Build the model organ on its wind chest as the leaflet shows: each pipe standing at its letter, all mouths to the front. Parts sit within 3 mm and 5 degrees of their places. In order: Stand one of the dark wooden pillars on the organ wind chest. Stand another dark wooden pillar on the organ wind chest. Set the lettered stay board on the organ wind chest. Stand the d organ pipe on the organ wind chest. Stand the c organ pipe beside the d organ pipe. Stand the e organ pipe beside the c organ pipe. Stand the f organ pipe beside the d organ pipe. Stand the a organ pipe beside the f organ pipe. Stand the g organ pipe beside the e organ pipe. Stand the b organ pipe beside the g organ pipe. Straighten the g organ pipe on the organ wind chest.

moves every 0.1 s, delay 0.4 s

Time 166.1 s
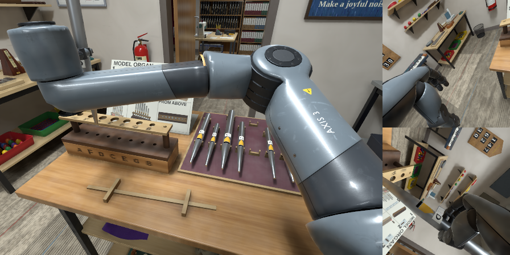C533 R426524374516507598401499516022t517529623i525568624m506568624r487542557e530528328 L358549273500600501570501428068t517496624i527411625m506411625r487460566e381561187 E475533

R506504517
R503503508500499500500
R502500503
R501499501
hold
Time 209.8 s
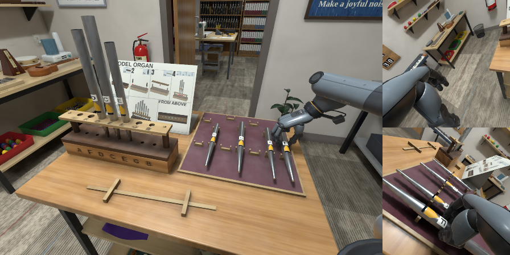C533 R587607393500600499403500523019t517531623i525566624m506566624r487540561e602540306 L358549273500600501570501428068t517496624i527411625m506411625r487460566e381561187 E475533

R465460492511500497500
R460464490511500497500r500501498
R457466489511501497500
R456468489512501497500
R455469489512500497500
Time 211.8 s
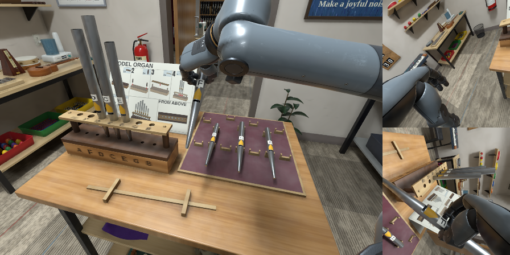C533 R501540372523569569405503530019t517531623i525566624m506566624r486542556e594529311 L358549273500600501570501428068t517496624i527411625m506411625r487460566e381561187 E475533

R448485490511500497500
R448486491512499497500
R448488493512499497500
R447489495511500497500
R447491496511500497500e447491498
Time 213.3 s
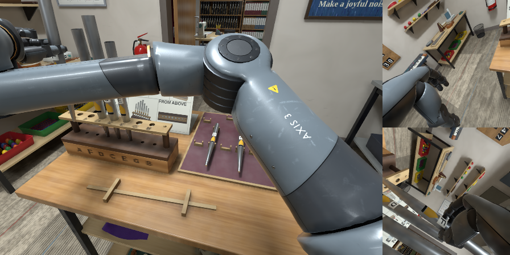C533 R413523370532508594405501532019t517531623i525566624m506566624r486543556e509525317 L358549273500600501570501428068t517496624i527411625m506411625r487460566e381561187 E475533

R507508523e505505506
R505505514500499500500
R503502507
R502500503
hold
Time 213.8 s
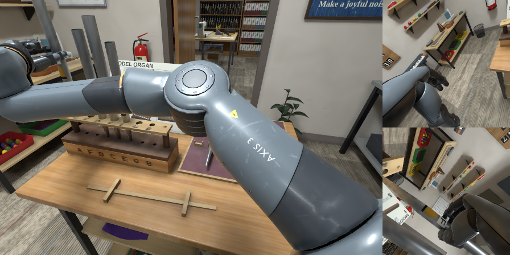C533 R409529385532500595405500532019t518531623i525566624m506565624r486543556e505532317 L358549273500600501570501428068t517496624i527411625m506411625r487460566e381561187 E475533

hold
R501502501500501499500
R502505502500501498500
R502511503500501498500
R503517504499501498500
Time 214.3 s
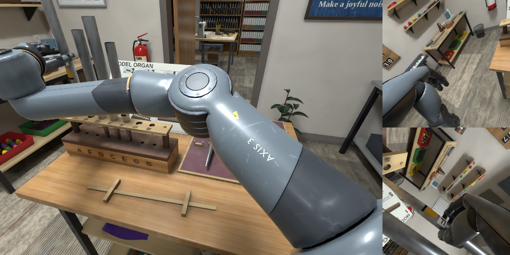C533 R410530388531500595405500531019t518531623i525566624m506565624r486543556e505533318 L358549273500600501570501428068t517496624i527411625m506411625r487460566e381561187 E475533

R503524504
R503529503
R502529501499501500500
R501527501e500508501
R500520500
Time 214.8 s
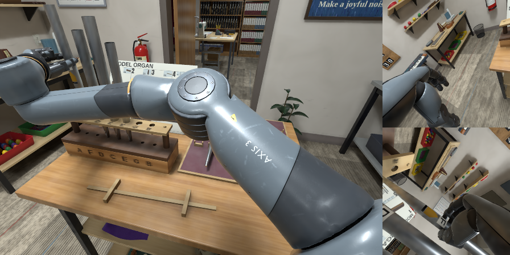C533 R411536389533500594406503533019t518531623i525566624m506565624r486543556e506536319 L358549273500600501570501428068t517496624i527411625m506411625r487460566e381561187 E475533

R500512500
R501505500
hold
hold
hold
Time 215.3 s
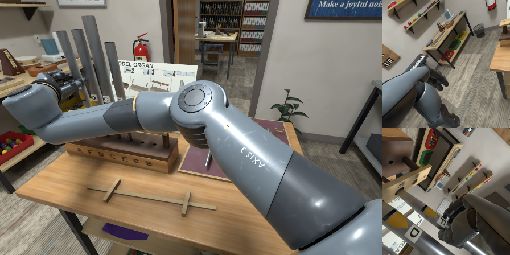C533 R412551390534501594406504534019t518531623i525566624m506565624r486543556e506540320 L358549273500600501570501428068t517496624i527411625m506411625r487460566e381561187 E475533

hold
R500500500499499501500
R501501500
R501502501498500501500
hold
hold
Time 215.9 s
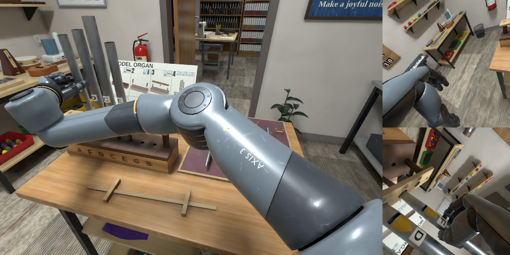C533 R412551390533502594406504533019t518531623i525566624m506565624r486543556e506541321 L358549273500600501570501428068t517496624i527411625m506411625r487460566e381561187 E475533

hold
R501500500
R501501500
R501503500
R501504500500500499500
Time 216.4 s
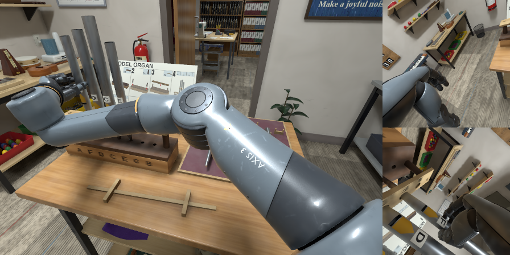C533 R412552391533504594406503533019t518531623i525566624m506565624r486543556e506541321 L358549273500600501570501428068t517496624i527411625m506411625r487460566e381561187 E475533

R500505500
R500504500
R500504500t502526490m500487495
R501504500
R501505499
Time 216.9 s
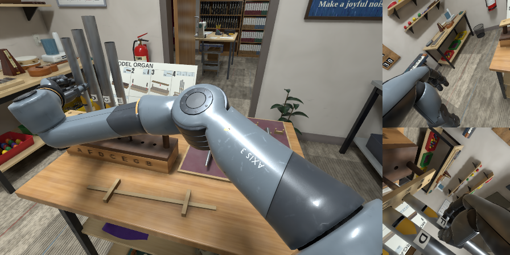C533 R412554391533503594406504533019t518531623i525566624m506565624r486543556e506542321 L358549273500600501570501428068t517496624i527411625m506411625r487460566e381561187 E475533

R501505499
R501505500
R501504500
R501503499501500501500
R501502499
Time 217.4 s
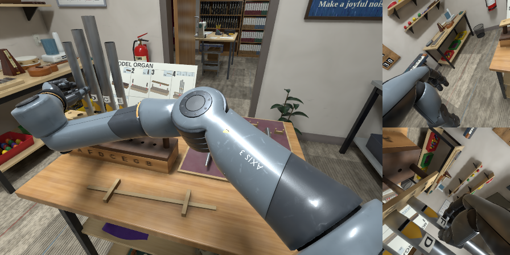C533 R412557391533503594406504533019t517531623i525566624m506565624r486543556e506543321 L358549273500600501570501428068t517496624i527411625m506411625r487460566e381561187 E475533

R500501500500500500500
hold
hold
hold
Rt502520494i499489497m500490497
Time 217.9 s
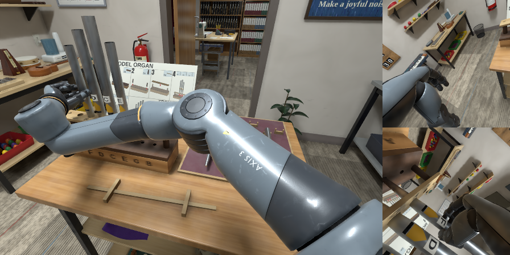C533 R412558391533503594406503533019t517531623i525566624m506565624r486543556e506544322 L358549273500600501570501428068t517496624i527411625m506411625r487460566e381561187 E475533

Rt500507498i500496499m500497499
Rt500499500i500501500m500501500
Rt500499500
Rt500499500i500502500m500502500
Rt500498500i500502500m500502500
Rt500497500i500504500m500504500
Rm500503500
Rt500497500i500501500m500501500r500498504
Ri500499500r500499505
Rt500498500r500499505
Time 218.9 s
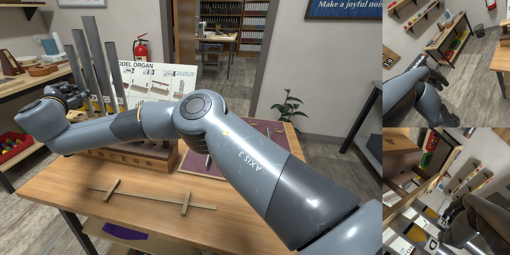C533 R412558391533503594406503533026t517527624i526570625m506569625r486543556e506544322 L358549273500600501570501428068t517496624i527411625m506411625r487460566e381561187 E475533

Rr500499505
hold
R499500500
hold
R499500499
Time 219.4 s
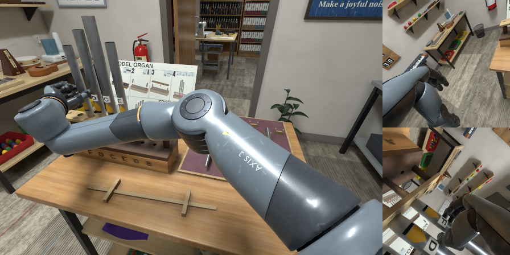C533 R412558391533503594406503533030t517524623i526570624m506570625r487541562e506544322 L358549273500600501570501428068t517496624i527411625m506411625r487460566e381561187 E475533

Rr500500501
R500499499
R500499499r500500502
R499500498
R499500498
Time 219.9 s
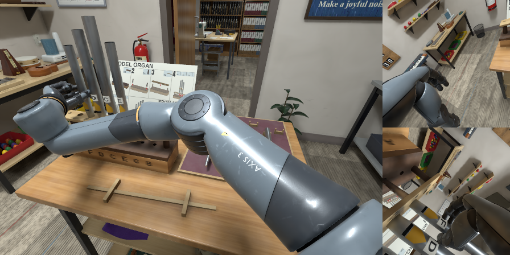C533 R412558390533503594406503533030t517523624i526570624m506570625r487541564e506544321 L358549273500600501570501428068t517496624i527411625m506411625r487460566e381561187 E475533

R499500497
R499500496
R498499493
R497499490
R496499482499500500500
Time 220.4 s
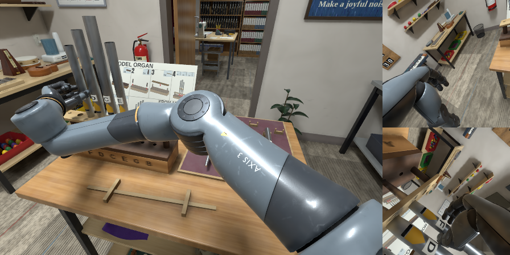C533 R411558389533503594406503533030t517523624i526570624m506570625r487541566e505544321 L358549273500600501570501428068t517496624i527411625m506411625r487460566e381561187 E475533

R497498474496500501500
R507495468492500503500e511485504
R521493465488500504500
R535493469484500505500
R546493475482500505500
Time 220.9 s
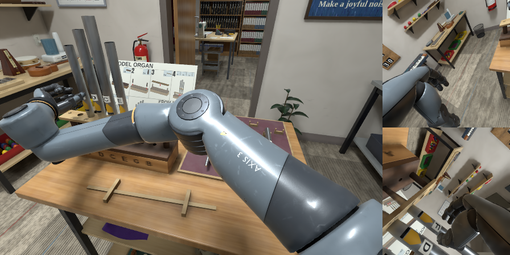C533 R410558381533506594406504533030t517523624i526570624m506570625r487541566e505543321 L358549273500600501570501428068t517496624i527411625m506411625r487460566e381561187 E475533

R552495482482500505500
R554497488482500505500e556494513
R555499492481500504500e558497509
R555500495480500504500e558499504
R555503499480500504500e559501499
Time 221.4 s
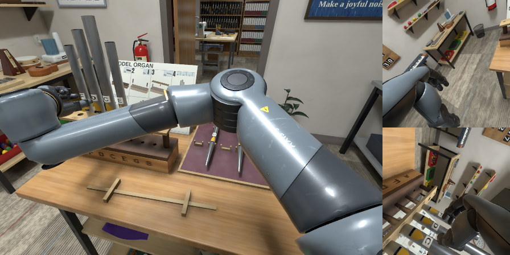C533 R432555365529538588404505529030t517523624i526570624m506570625r487541566e527536329 L358549273500600501570501428068t517496624i527411625m506411625r487460566e381561187 E475533

R556504502481500504500e560502493
R556505504481500504500e559501487
R556506506481500504500
R555507508481501505500
R555509510481501505500
